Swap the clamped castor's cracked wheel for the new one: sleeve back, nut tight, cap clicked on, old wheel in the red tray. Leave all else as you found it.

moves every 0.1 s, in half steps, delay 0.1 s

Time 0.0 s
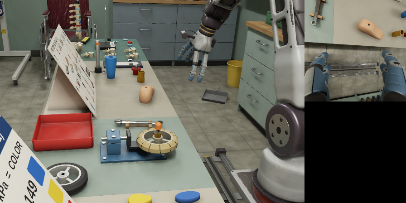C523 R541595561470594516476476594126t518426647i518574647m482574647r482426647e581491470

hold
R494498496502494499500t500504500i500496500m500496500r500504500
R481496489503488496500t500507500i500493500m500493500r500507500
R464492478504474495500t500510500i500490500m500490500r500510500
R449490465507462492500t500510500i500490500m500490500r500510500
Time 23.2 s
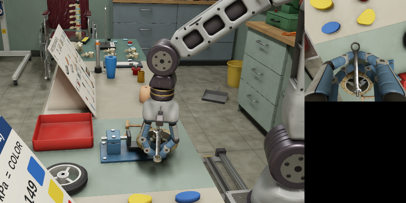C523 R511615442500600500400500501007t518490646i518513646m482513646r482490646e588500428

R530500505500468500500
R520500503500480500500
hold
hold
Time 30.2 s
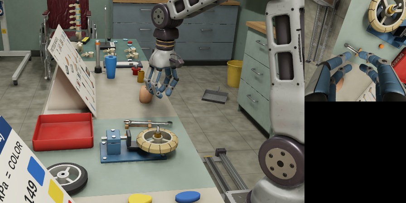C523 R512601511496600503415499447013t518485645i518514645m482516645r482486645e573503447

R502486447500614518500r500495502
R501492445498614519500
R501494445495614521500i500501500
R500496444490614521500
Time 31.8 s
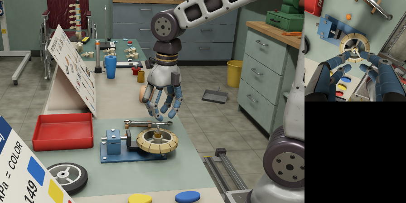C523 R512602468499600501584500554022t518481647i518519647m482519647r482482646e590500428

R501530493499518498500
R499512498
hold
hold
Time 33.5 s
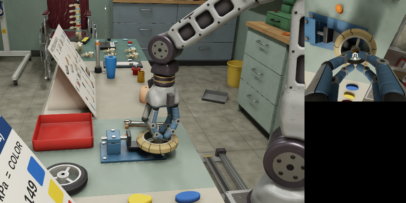C523 R512615466500600500590500544012t518486647i518514647m482509647r482491647e582500432

Rt500502499i500497499m500498499r500501499
Rt500507497i500490496m500492496r500507496
Rt500512495i500483493m500486492r500515492
Rt500514494i500479491m500482490r500518491
Ri500480491
R504500503500474500500t500514494r500517491
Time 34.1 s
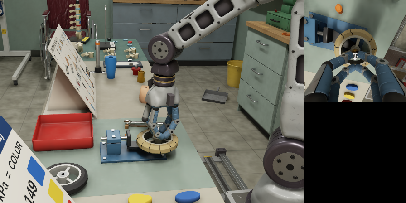C523 R512615466500600500590500544008t518488646i518512646m482505646r482494645e582500432

R508500507500430500500
R513500512500394500500
R513500516500380500500
R509500518501378502500
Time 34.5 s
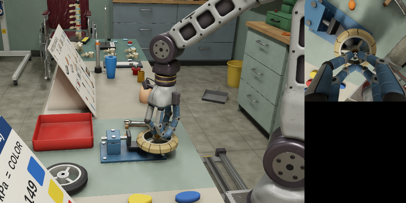C523 R513615468500600500565500576007t518488646i518512646m482505646r482494645e583500432

R503500519501378502500
R501500520502378499500
R497500520502376499500
R491500518500376500500
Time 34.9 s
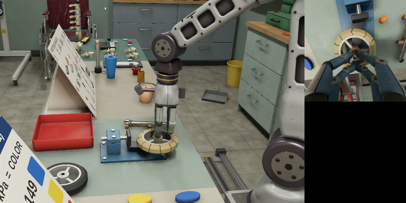C523 R514615471500600500485500599007t518488647i518511646m482505646r482494645e583500432

R488500517500378500500
R485500514500378500500
R483500511501378502500
R481500507501378502500
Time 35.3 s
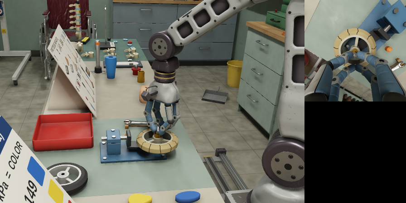C523 R512615474500600500415500553007t519488647i518511646m482505646r482494645e580501434

R481500503501378502500
R481500498500378500500
R481500494500378500500
R482500491500378500500
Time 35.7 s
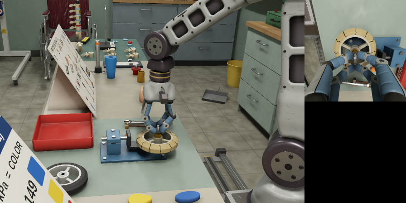C523 R509615475500600500404500472007t519488646i518512646m482505646r482494645e577501435

R485500488501378502500
R490500485501376502500
R494500483501376502500
R495502482502378499500
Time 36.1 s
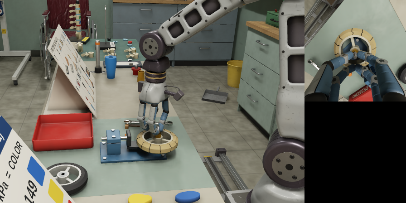C523 R506615472500600500458500409007t519489646i518512646m482505646r482494645e576501436

R500502482502378499500
R504500482500378500500
R509500482498376501500
R509502487501402502500
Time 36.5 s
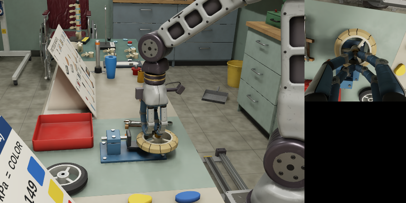C523 R506615469500600500541500409007t518489646i518512646m482505646r482494645e577501434

R505502493501446502500
R502500499500482500500t500507497i500490496m500491496r500509496
Rt500501500i500500501m500499500r500501500
R500502500500498500500t500499500i500501500m500501500r500499500
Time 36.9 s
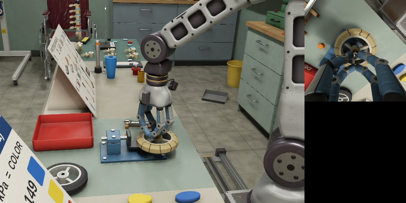C523 R507615467500600500577500436008t518489646i518512646m482505646r482494645e579501434

hold
R496502502500524500500t500499499i500500499m500501499r500499499
R493500508500570500500t500499500i500501500
R491500513500604500500t500495500i500505500m500505500r500495500
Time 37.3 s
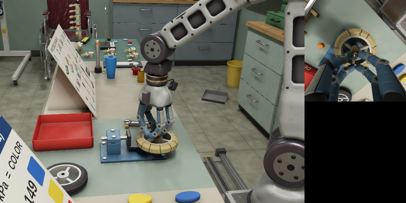C523 R507615467500600500574500433011t518487647i518514647m482507646r482492646e578501434

R493500517500618500500t500493500i500507500m500510501r500491501
R496500518500620500500i500505500m500510501r500491501
R498500519500622500500t500498500i500501500r500493501
R503500519500622500500t500501500
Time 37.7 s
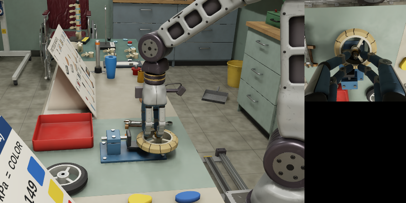C523 R505615470500600500506500400023t518481646i518520647m482515646r482485646e576501435

R508500516500620500500i500498500
R512500514500620500500m500501500
R513500512500620500500
R516500510500622500500
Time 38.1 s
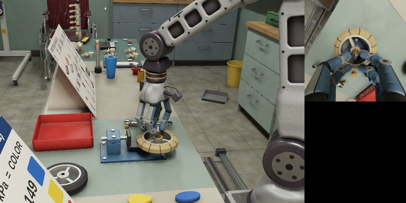C523 R507615474500600500430500429021t518482646i518519647m482518647r482482646e576501436

R519500506500620500500
R519500502500620500500
R517500498500620500500
R517500494500622500500
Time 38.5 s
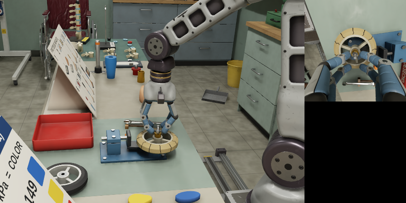C523 R510615475500600500400500505021t518482646i518518647m482518647r482482646e578501435

R516500492500622500500
R514498488500620500500
R511500486498620501500
R507500483498620501500
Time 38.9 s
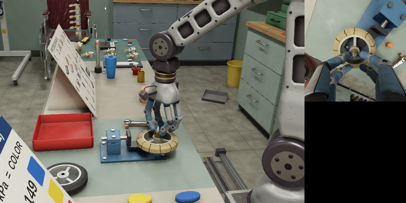C523 R513615473500600500438500578021t518482646i518518647m482518647r482482646e581501433

R503500480500622500500
R499500480500622500500
R495500482500620500500
R492500484499620498500
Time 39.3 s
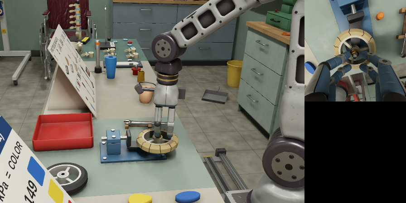C523 R514615470500600500518500598021t518482646i518518647m482518647r482482646e583500432

R490500485499620498500
R487502488500608500500t500503500i500496500m500497500r500503500
R489500492500586500500t500504500i500494500m500495500r500505500
R491500496500554500500t500504500
